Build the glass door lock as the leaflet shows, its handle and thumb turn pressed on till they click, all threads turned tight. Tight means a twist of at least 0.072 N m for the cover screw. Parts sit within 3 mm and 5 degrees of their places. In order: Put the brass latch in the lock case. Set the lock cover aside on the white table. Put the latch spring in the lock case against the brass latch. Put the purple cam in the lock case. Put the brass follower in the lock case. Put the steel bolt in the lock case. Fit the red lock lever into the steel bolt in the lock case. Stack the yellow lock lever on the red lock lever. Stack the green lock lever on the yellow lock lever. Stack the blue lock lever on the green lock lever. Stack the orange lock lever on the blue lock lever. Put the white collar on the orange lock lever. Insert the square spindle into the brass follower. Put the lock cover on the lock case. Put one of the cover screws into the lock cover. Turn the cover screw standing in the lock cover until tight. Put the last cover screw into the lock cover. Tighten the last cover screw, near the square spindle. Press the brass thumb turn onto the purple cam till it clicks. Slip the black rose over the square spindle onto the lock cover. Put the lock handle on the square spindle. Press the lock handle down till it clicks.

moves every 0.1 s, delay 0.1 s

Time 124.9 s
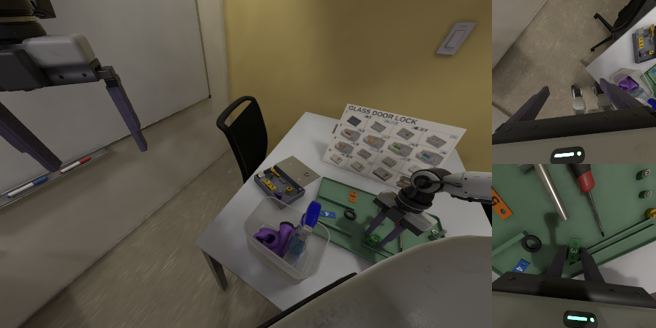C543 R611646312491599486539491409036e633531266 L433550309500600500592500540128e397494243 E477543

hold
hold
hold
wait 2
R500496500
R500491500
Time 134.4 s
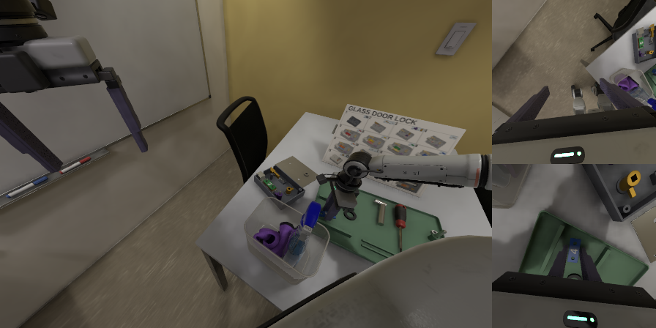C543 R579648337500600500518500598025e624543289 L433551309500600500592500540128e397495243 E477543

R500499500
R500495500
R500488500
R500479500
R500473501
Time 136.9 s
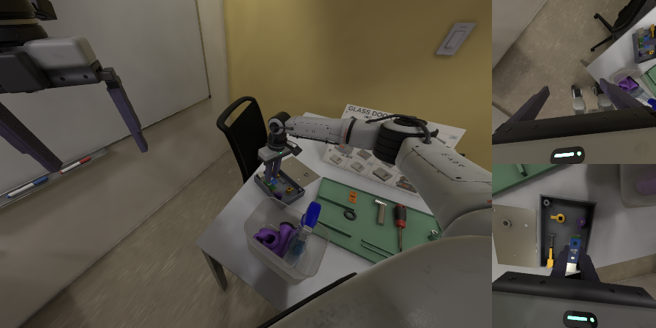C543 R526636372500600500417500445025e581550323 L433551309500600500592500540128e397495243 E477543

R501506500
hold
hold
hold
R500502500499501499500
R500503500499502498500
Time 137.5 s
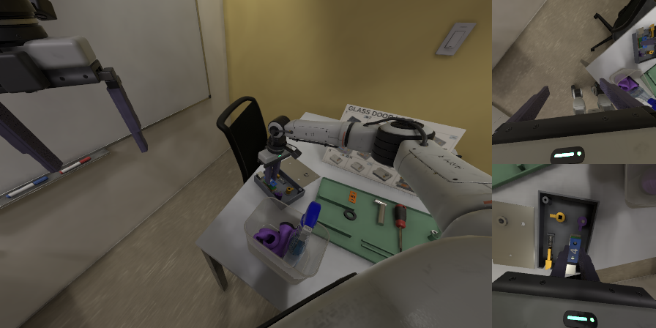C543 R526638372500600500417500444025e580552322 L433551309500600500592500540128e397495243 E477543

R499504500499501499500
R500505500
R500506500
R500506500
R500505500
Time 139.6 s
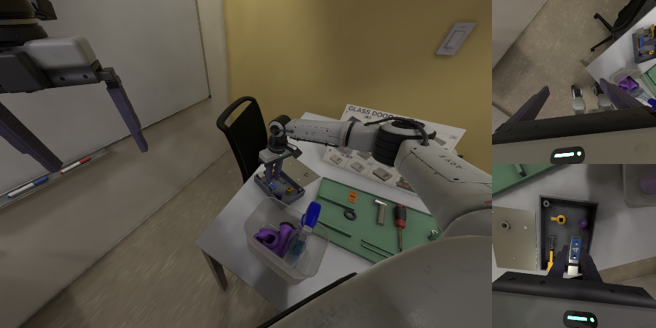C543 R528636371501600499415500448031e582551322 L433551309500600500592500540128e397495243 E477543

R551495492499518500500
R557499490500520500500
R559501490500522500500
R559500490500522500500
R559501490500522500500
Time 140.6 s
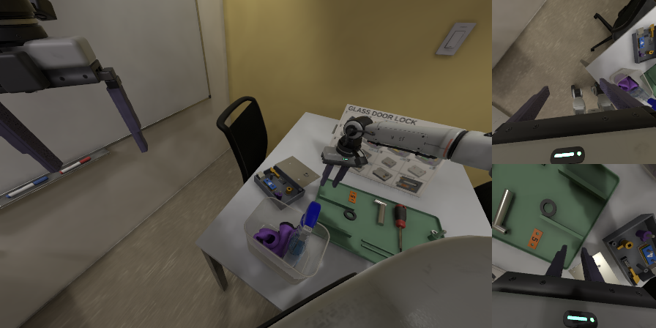C543 R588634362499600500402500521036e618544297 L433551309500600500592500540128e397495243 E477543

R552504492500519499500
R544508493500516499500
R529514495500511500500
R516519497500506500500
R506518499
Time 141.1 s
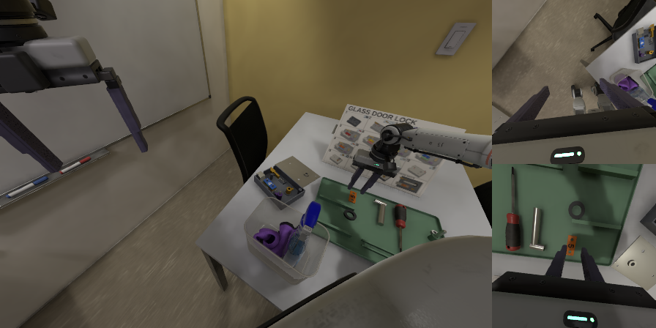C543 R613637358499600500414499551036e624542289 L433551309500600500592500540128e397495243 E477543

R501513500
hold
R500502500
hold
hold
R500503501
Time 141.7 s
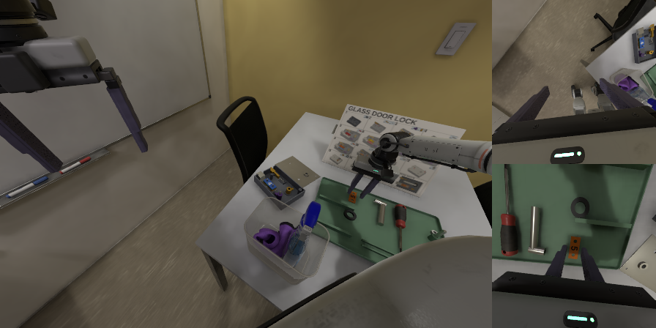C543 R615643358499600500415500553036e623543291 L433551309500600500592500540128e397495243 E477543

R499506501
R499509500500500499500
R500511500
R500509500
R500505500500500500480
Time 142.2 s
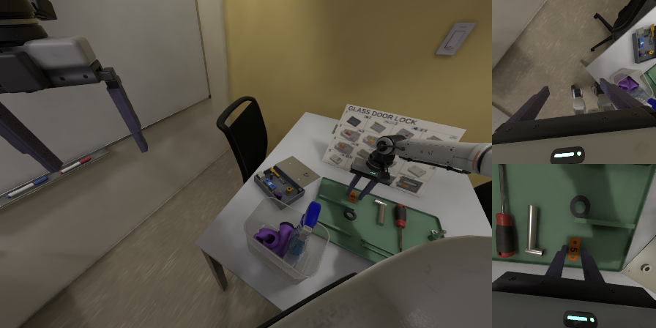C543 R615647358500600500415500552036e622545292 L433551309500600500592500540128e397495243 E477543

hold
hold
hold
hold
hold
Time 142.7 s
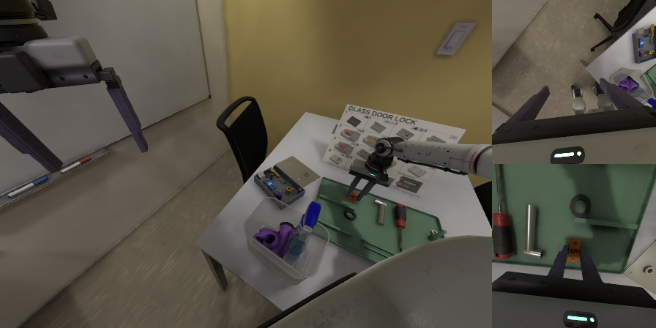C543 R615648358500600500415500552025e622545292 L433551309500600500592500540128e397495243 E477543

hold
R500495500
R500489500
R499480501
R497474501500502500500
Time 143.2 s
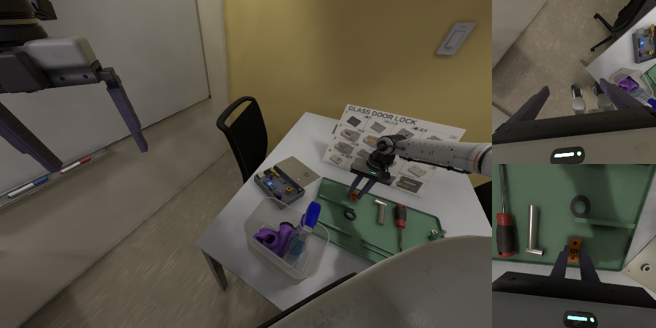C543 R615645358500600500415500552025e622544291 L433551309500600500592500540128e397495243 E477543

R490474501500507500500
R478478503500514500500
R463487506499524500500
R451494509499531501500
R444499509500536501500e486503522
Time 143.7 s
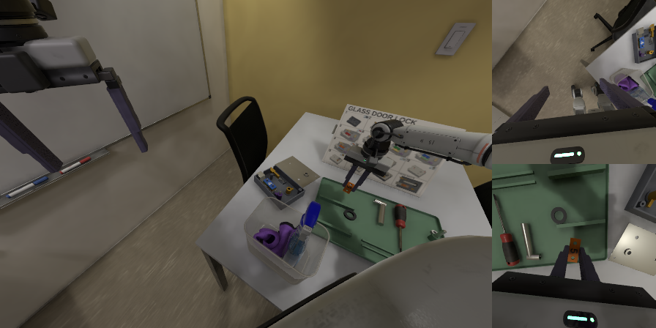C543 R602634360500600500433501574025e623542291 L433551309500600500592500540128e397495244 E477543

R442499509500538500500
R441499510500538500500
R441500509500538501500
R441500509500539501500
R441500509500539500500
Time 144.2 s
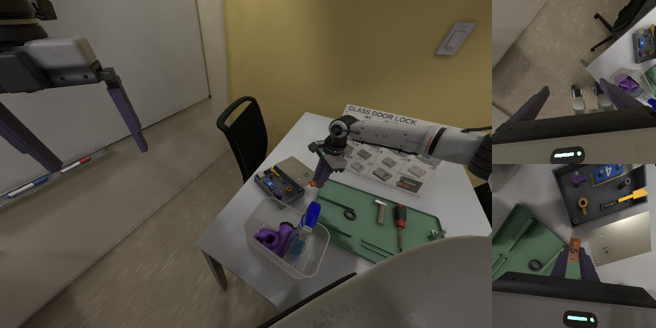C543 R571634365500600499496501600025e612545304 L433551309500600500592500540128e397495243 E477543

R442500510500539500500
R442500510500539500500
R442500509500538501500
R445501508501536501500
R454504507501531500500
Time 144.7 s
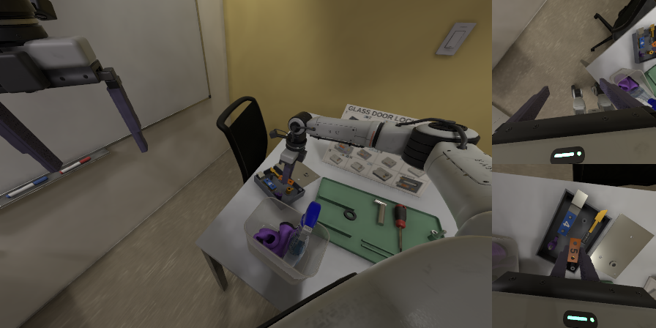C543 R539634370499600499563501578025e593550317 L433551309500600500592500540128e397495243 E477543

R466508506500523500500
R481510504500513500500
R493509501501506500500
R498505500
hold
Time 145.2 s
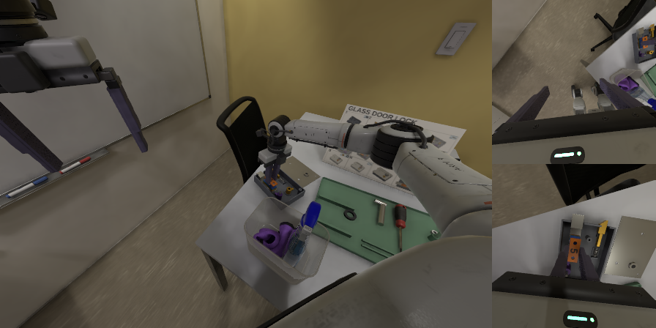C543 R526638372500600500583500556025e580553322 L433551309500600500592500540128e397495243 E477543

hold
R501500500
hold
R500500500499500500500
hold
R499501500
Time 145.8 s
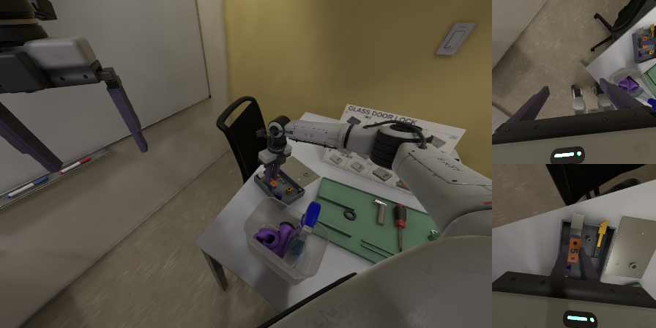C543 R526638372500600500583500556025e580554322 L433551309500600500592500540128e397495243 E477543

R499503500
R499504500
R499504500
R500504500
R500505500
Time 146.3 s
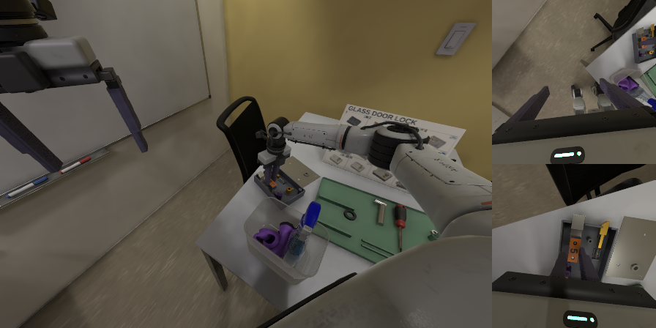C543 R526640372500600499583501556025e579554322 L433551309500600500592500540128e397495243 E477543

R500505500
R500504500
R500503500
R500502500
R500501500
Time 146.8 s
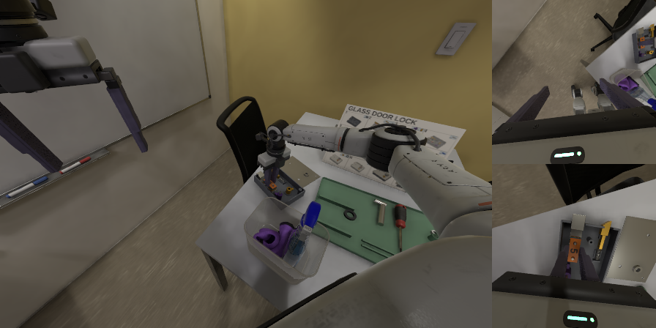C543 R526642372500600500583500556025e579555322 L433551309500600500592500540128e397495243 E477543

hold
hold
R500501500500500500510
R500501500500500500506
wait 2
R500497500
R500492500
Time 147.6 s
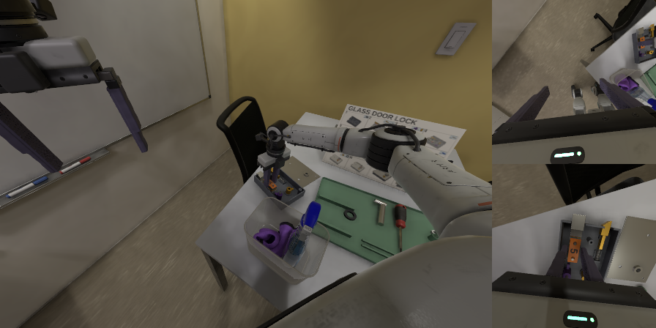C543 R526642372500600500583500556031e579555322 L433551309500600500592500540128e397495243 E477543

R504485499500501500500
R511480496500503500500
R523482491499505500497e525487493
R538488485499508500500
R549493481499511500500
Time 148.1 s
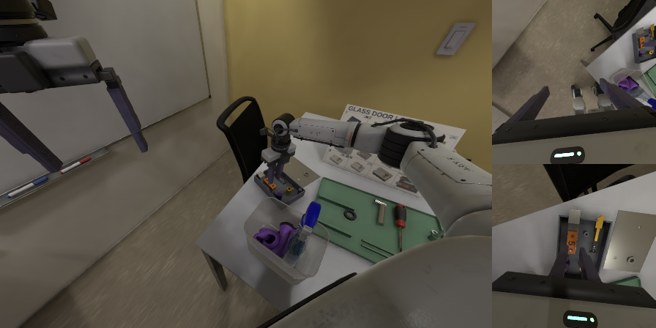C543 R531635370500600500585500552028e586551321 L433551309500600500592500540128e397495243 E477543

R555496479500512500500
R557497479500513500500
R558498478499513500500
R558498478499512500500
R558498478499512500500
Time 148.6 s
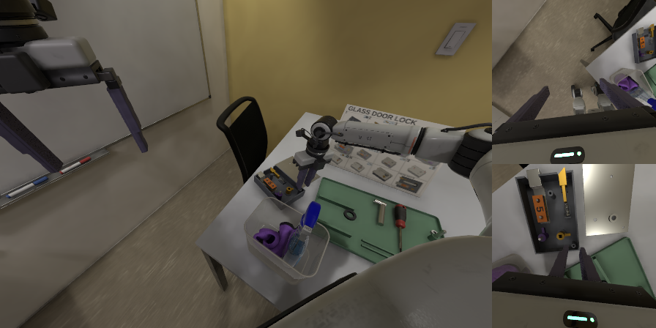C543 R560632359500600500595500532028e610546306 L433551309500600500592500540128e397495243 E477543

R557498478499513500500
R557498478499513499500
R558498479500513499500
R557498479500512500500
R558498478500512500500
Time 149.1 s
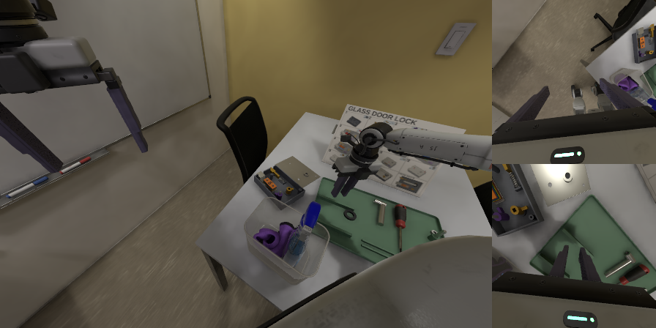C543 R592631347500600500600500508028e626539285 L433551309500600500592500540128e397495243 E477543

R558498478499513500500e513490466
R558498479499513500500
R557497479500513499500
R558497478500512499500
R558498478500512500500
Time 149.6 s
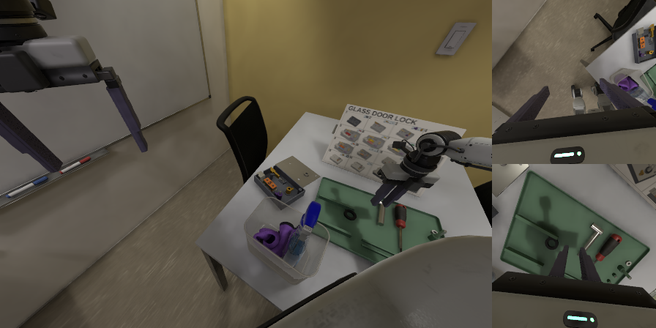C543 R624629336499600500599501484028e633533267 L433550309500600500592500540128e397495243 E477543

R557498479500513500500e503498484
R557498479500513499500e502500486
R556499479500512499500
R555500479500512499500
R546505483500510499500
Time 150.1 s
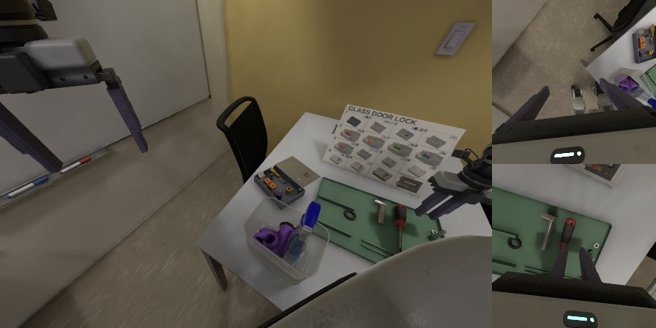C543 R655629324499600500592501462028e634531259 L433551309500600500592500540128e397495243 E477543

R532513489500507499500
R518520494500504500500
R507525498
R502524500500500499500
R500518500
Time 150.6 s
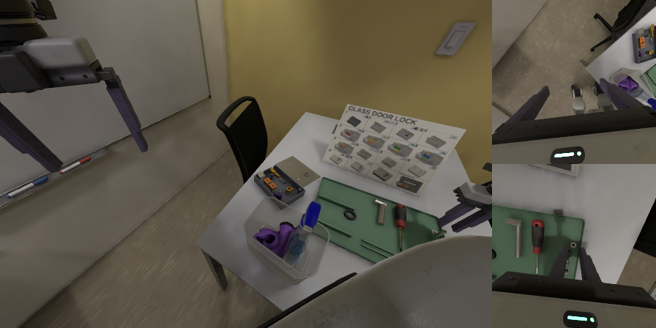C543 R670636319499600500587501451028e634534263 L433551309500600500592500540128e397495243 E477543

R500510500
hold
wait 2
R500500500500500500472
hold
hold
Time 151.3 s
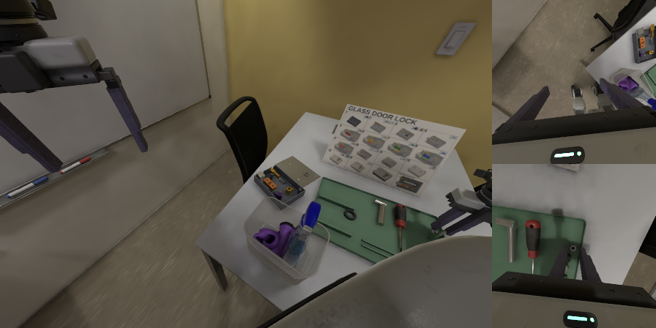C543 R670641319500600500587500451028e633536266 L433551309500600500592500540128e397495243 E477543

hold
hold
hold
R499503500
R498507500
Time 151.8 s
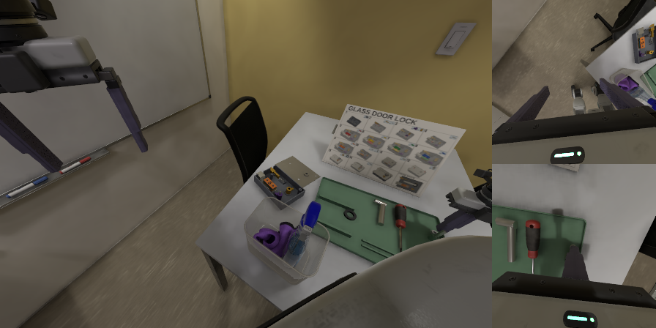C543 R670641319500600500587500451000e633536266 L433551309500600500592500540128e397495243 E477543

R497509501
R498509501
R500508500500500499500
R500506500
R499504501
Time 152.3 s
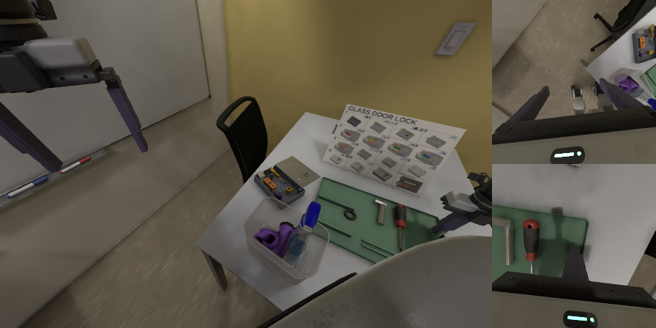C543 R669646319500600500587500451000e633537268 L433551309500600500592500540128e397495243 E477543

R497502503
R495502504
R494502505
R495500504
R497495503e502501495
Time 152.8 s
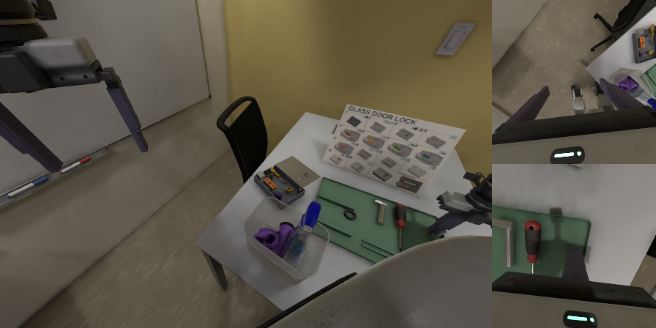C543 R668646320501600500587499451000e633537269 L433551309500600500592500540128e397495243 E477543

R500490500500500500528
R500486499
R500489499
R500495500
hold
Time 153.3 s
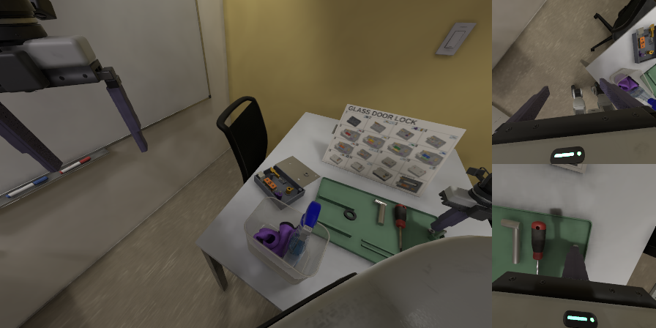C543 R667641321501600500587499451000e633536265 L433550309500600500592500540128e397495243 E477543

hold
hold
hold
hold
R501504500500501501500
R502508499
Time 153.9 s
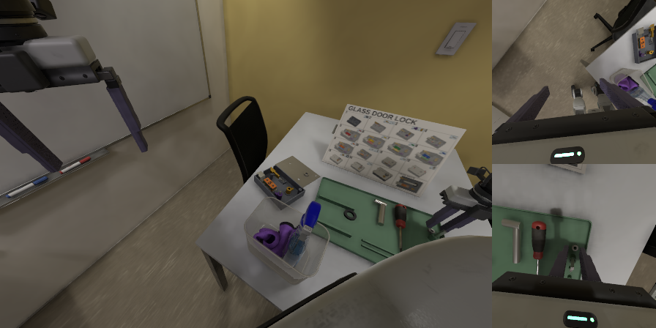C543 R667641321500600500587500451028e633536265 L433550309500600500592500540128e397495243 E477543

R502512499500501500500
R501513499
R501511500
R500507500500500500481
hold
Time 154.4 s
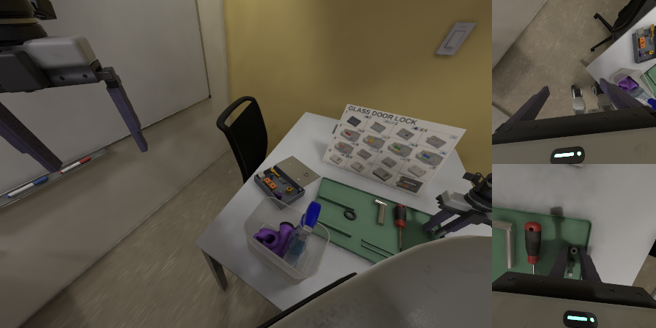C543 R668647320500600500587500450028e632537269 L433550309500600500592500540128e397495243 E477543

hold
R500500500
R500499500
R500495500
R500489500
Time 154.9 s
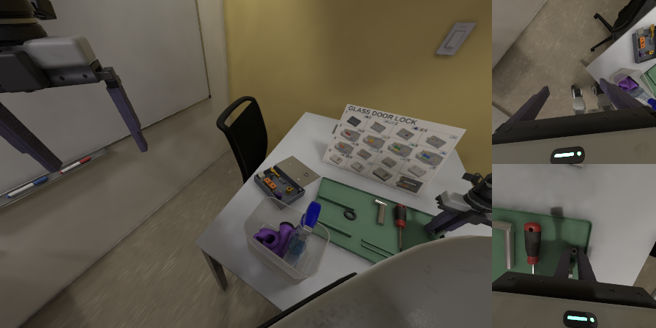C543 R668647320500600500587500450016e632538270 L433550309500600500592500540128e397495243 E477543

R500479500
R499470500
R498467500e503492481
R494468502e502493483
R481475507e501493486
